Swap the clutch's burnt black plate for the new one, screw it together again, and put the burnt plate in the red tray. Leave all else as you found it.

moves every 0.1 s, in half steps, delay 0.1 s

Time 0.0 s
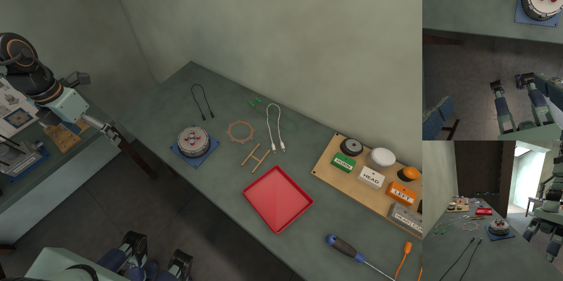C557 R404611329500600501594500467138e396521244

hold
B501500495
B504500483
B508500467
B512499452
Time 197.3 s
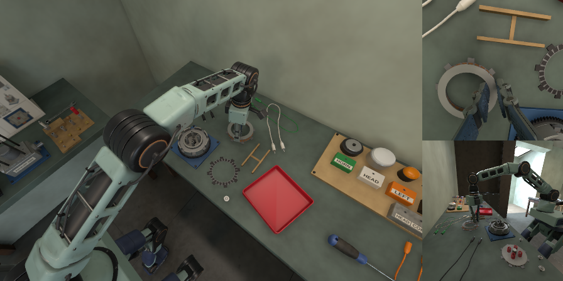C557 R514660357498600494467494406015e460568298

hold
hold
hold
R497504499
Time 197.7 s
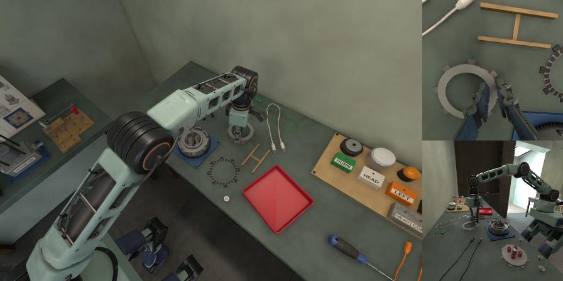C557 R515662358498600495467494406015e461569297

R497506499
R498504501
hold
hold
R500502500500500500510
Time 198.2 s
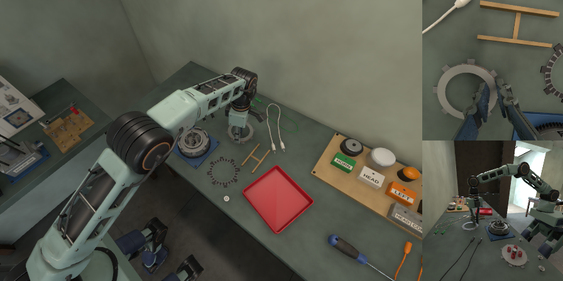C557 R514663358498600495467495406015e461569297

hold
R500500500
hold
hold
hold
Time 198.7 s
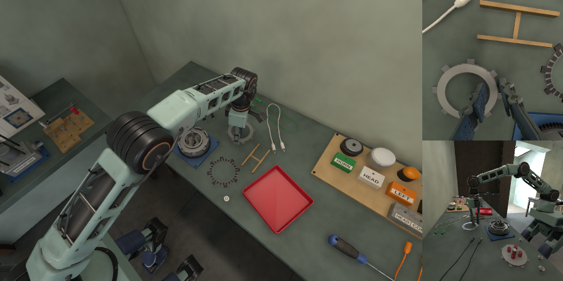C557 R514663358498600495467495406026e461569297

R500490500
R500478500500502500540
R503468508504520499540
R504468517507542500540
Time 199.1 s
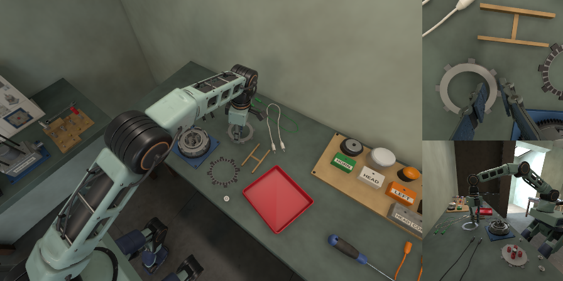C557 R514660358498600495465495406029e461568297

R505482525513564501540
R507500531516578501540
R510508532515584504540
R508510533517586507540
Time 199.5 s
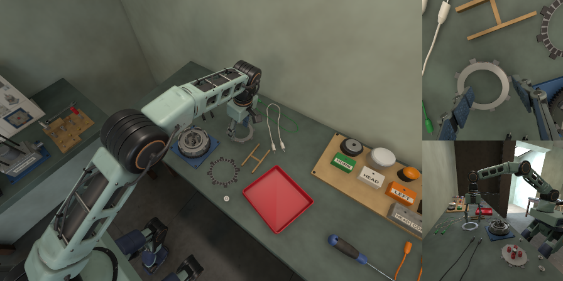C557 R516658364498600506424503435081e460567296

R508516533518584509540
R508524529515576511536
R505528518510548508500
R503526508505522504500
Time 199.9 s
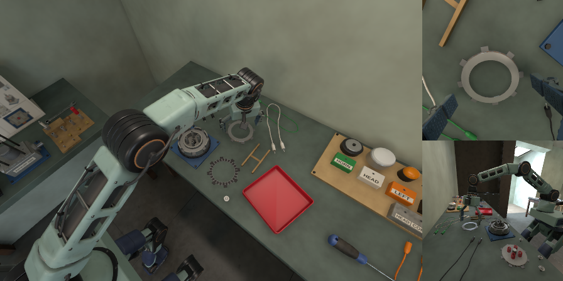C557 R518662370498598519401500489136e460567297

R499514503
hold
hold
hold
R499508498
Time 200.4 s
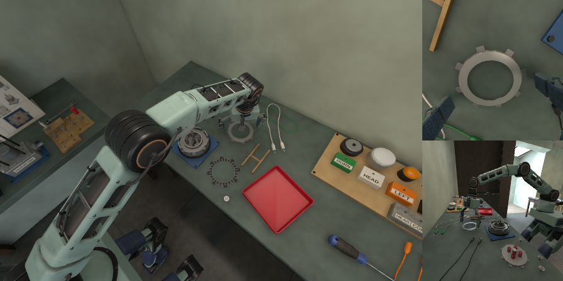C557 R518664371498598521400500494138e460568298

R501516497
R501520497
R500518500
hold
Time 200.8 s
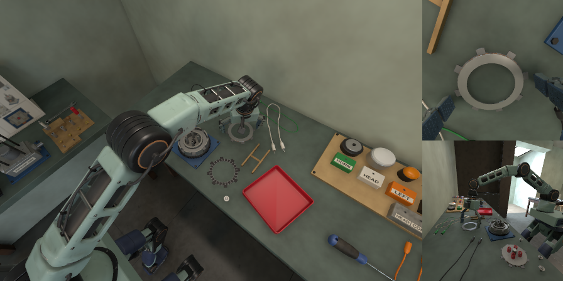C557 R518667370498598521400500493138e461569298

R500502500
R499500498500502500485
hold
R500500500500500500500
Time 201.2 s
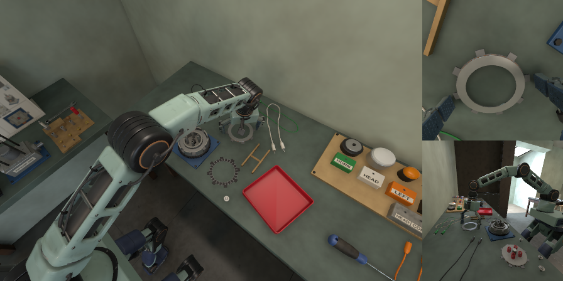C557 R518668370499598521400500494137e461570298

hold
hold
hold
R498498501498500501493
R498486501499500503504
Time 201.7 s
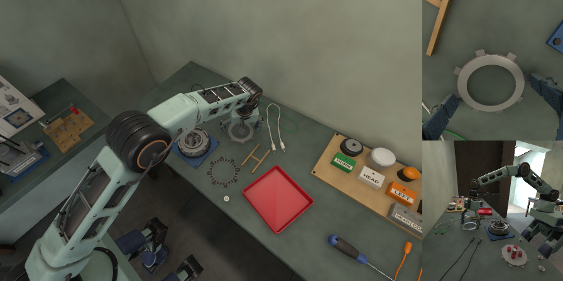C557 R518667370499598521400501494127e460569298

R498462501
R499438498
R493418497
R483412497
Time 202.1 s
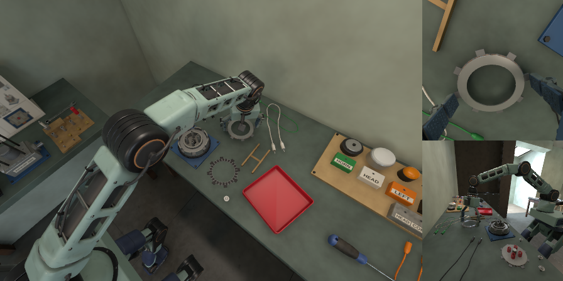C557 R518660370498598521400499494127e459566297

R456432486499498498500
R430462476e456424468
R413484470
R406492470
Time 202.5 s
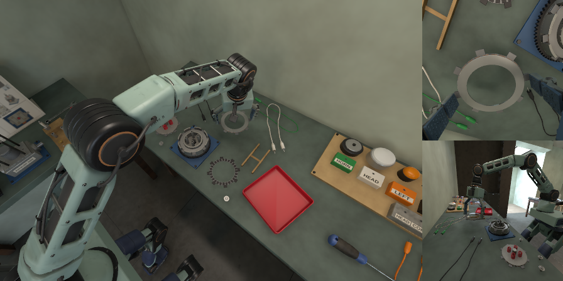C557 R509646367499598521400501493127e452553292

R403498470
R405498469
R408498469
R408498469499498503500
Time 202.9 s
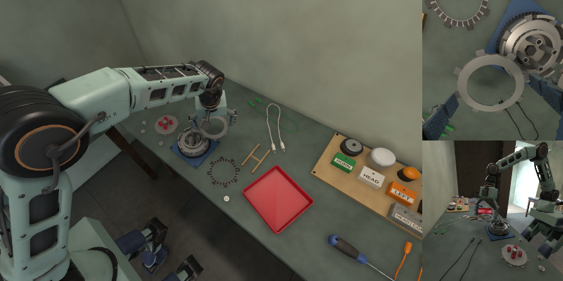C557 R488645361499598521400501493127e439540284

R417500472
R432506476
R459520487
R485532496
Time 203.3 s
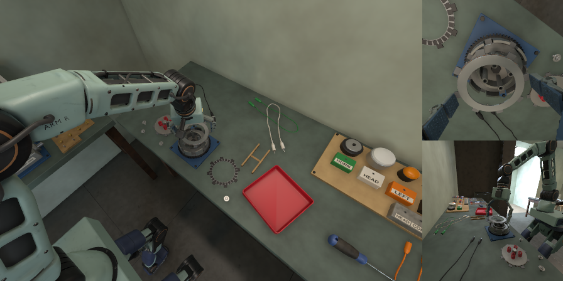C557 R472645356499598521400500493127e430532278

R500532500
R503524501
R500512500
hold
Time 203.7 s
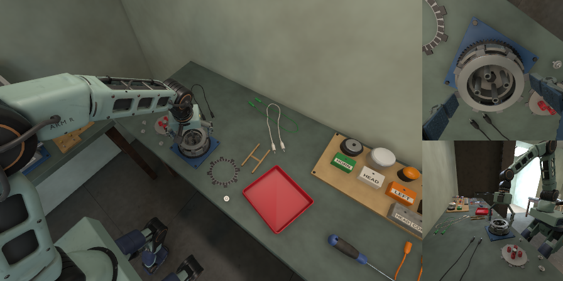C557 R468652355498598521400500493127e431534280

hold
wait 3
R501500497
R501502497
R500506500
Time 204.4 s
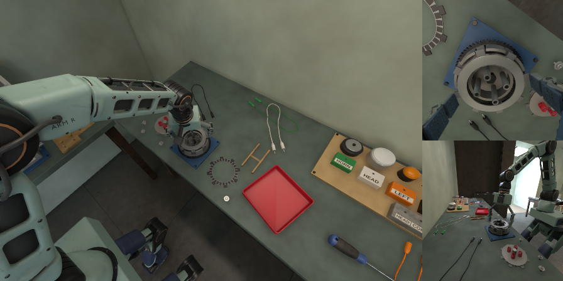C557 R468653354498598521400500492127e431534280

R500508500
R500508500
R500508500
R500510500
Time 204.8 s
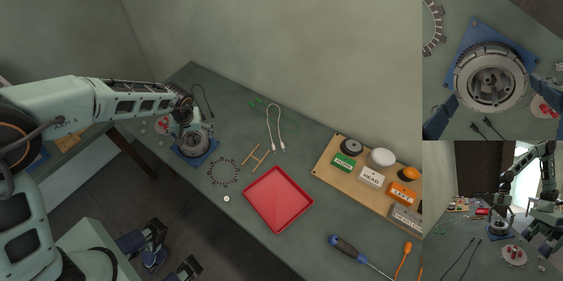C557 R468654354498598521400500492127e431534280

R499508498
R499508498
hold
hold
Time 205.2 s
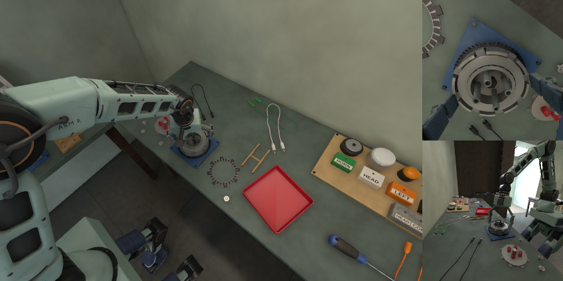C557 R468656354498598521400500492127e432535281

hold
R500500500500500500511
hold
hold
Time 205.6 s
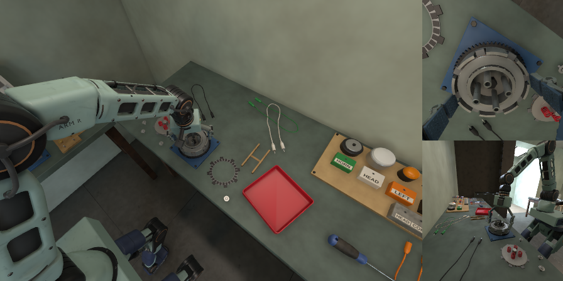C557 R468656354498598521400500493129e432535281

hold
hold
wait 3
R500488500
R496474505500498500500
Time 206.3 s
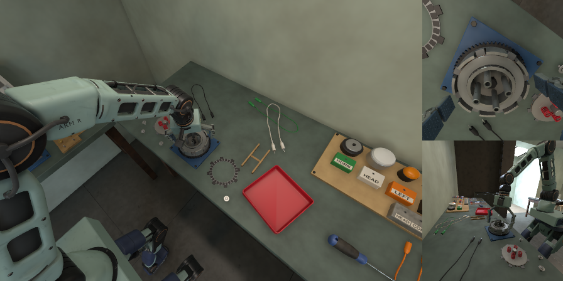C557 R468656354498598521400500493138e432535281

R475468520498484501500
R450474540497468499500
R424488563497454499500
R409502576500444500500e501526540
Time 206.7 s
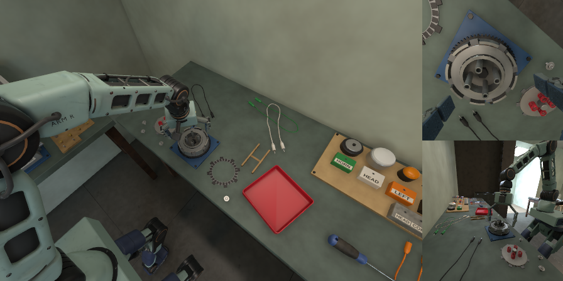C557 R463651359496598520402500481138e430534281

R404514579500440500500e507534549
R406520578501440502500
R416528568502448503500
R431536555504458502500
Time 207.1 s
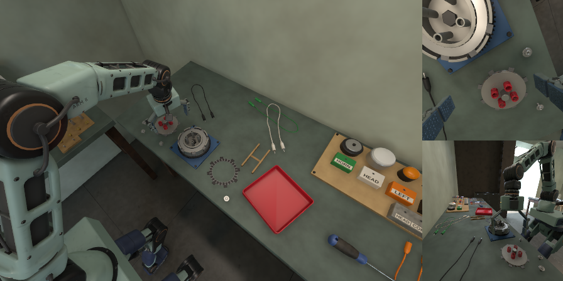C557 R443653376488598515420499440138e430541292

R458536534503474501500
R481530515503490501500
R495516503
R500504500501500502500
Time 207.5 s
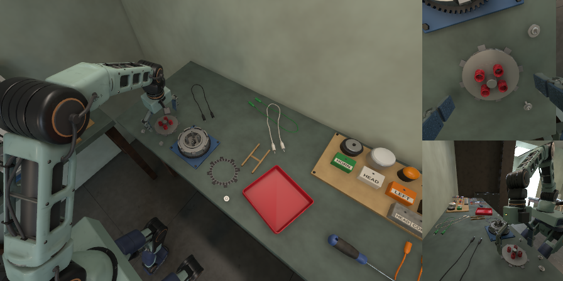C557 R433660384484598513435500424138e430548300

hold
hold
R501510497
R501518497
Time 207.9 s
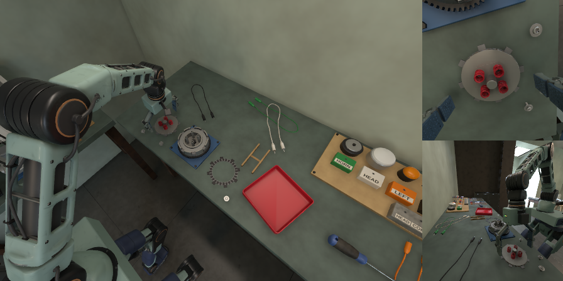C557 R433661384484598513435499424138e431549300

R502526499
R501528502
R500526500
R500520500
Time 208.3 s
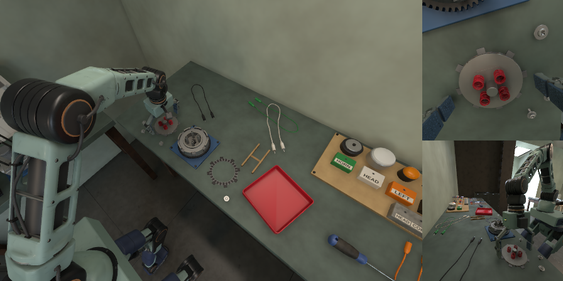C557 R433666384484598513435499424138e432551302

R500510500
hold
R500500500
R500500500500500500485
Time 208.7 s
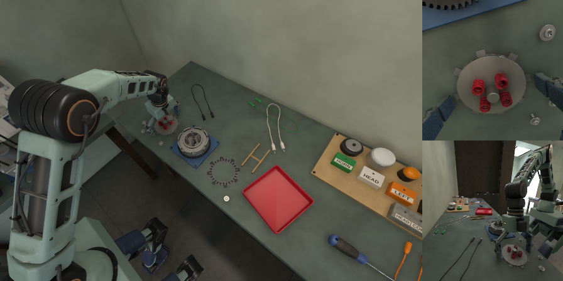C557 R433668384484598513435499424138e432552303

hold
hold
hold
hold
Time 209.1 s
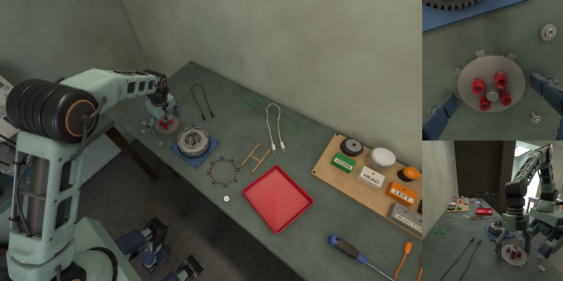C557 R433667385484598514434501425128e432551303

hold
R496508498498500501493
R496508498498500501504
hold
hold
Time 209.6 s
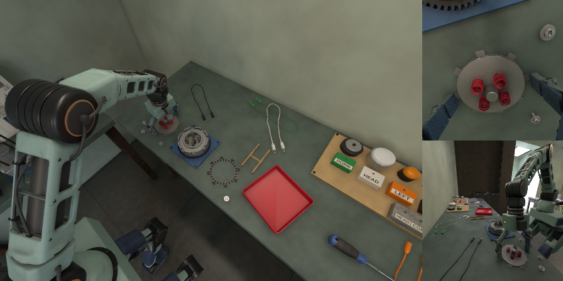C557 R433667385485598514434501425127e432551303

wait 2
R496496498
R496482498
R499456498
R503430498
R508408494
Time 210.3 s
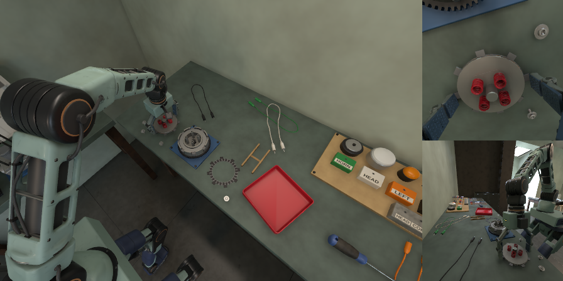C557 R433663384484598514434500424127e431549301

R519406485
R544438462
R568476443
R581496431
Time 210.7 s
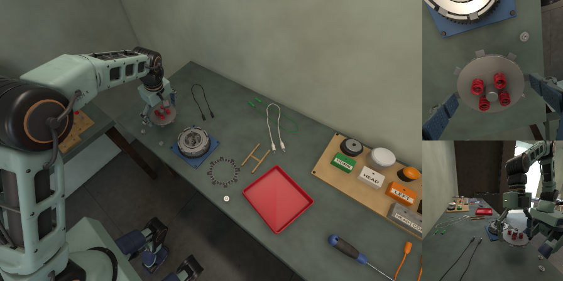C557 R438646380484598514434500425127e430542293

R582496429e532482456
R579496431
R580498432
R571502441
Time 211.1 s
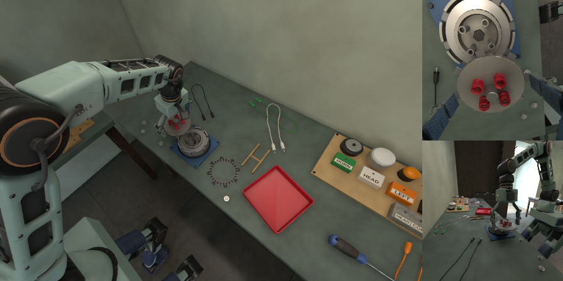C557 R455645365484598514434500424127e436537283

R556504454
R533512470
R514518488
R502512499
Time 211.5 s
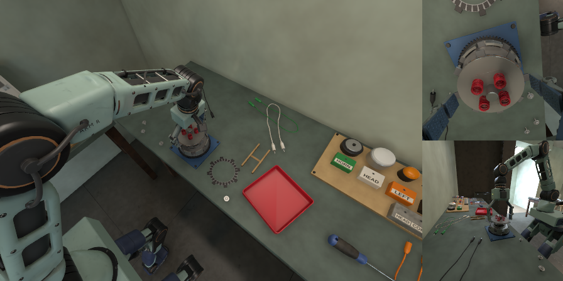C557 R467646354484598514434500425127e440536278

R500504500
hold
hold
hold
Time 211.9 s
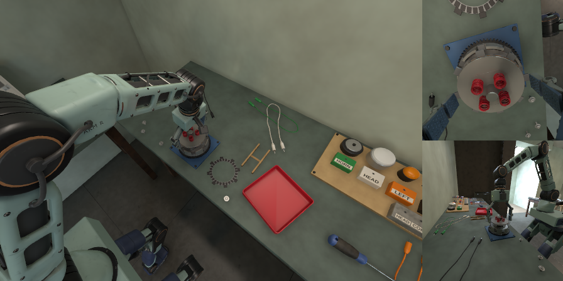C557 R467648354484598513434500425127e440537279

hold
R502500499
R502502499
R502506499
R500508500
R500508500
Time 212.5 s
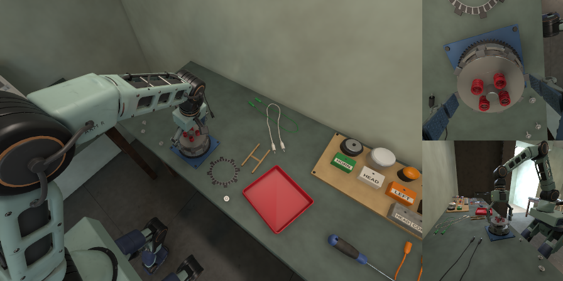C557 R467649354484598513434500425127e440537279

R499508498
R499508498
R500506500
hold
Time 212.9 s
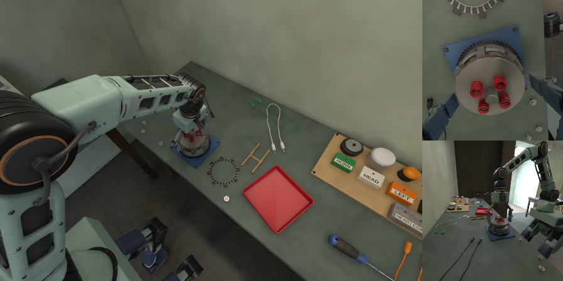C557 R467651354484598513434500424127e441537279

hold
hold
R500494500
R500488500
R500484500
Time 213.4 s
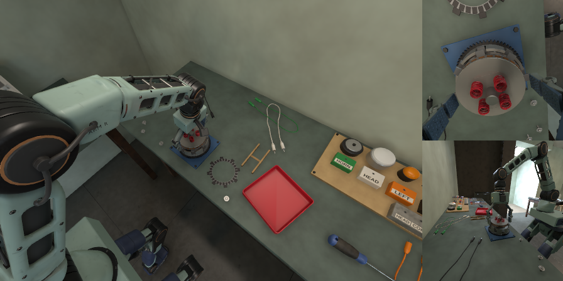C557 R467651354484598513434500425127e441537279

R500486500
R500492500
hold
hold
